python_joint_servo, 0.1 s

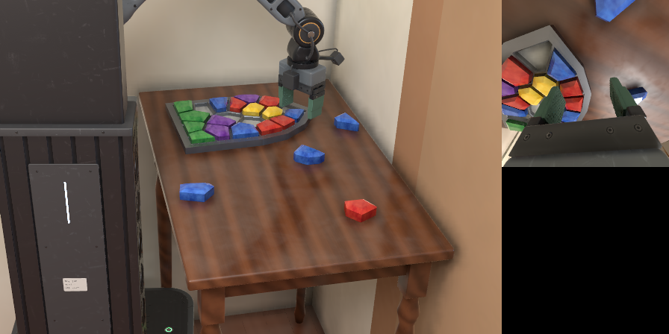R joints 79 37 98 0 44 -32, 149 -473 849, 0 -1 -100, -73 -68 0, 74. Torso joints 460. Base. Camera -1548 -253 1680, 86 -6 -50, -5 -100 3
arm.servo_j([1.384, 0.654, 1.709, -0.001, 0.774, -0.565])
arm.gripper.move(0.074)
torso.move(0.460)
base.move(0.000, 0.000, 0.000)

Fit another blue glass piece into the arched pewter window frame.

arm.servo_j([1.383, 0.834, 1.386, -0.001, 0.915, -0.556])
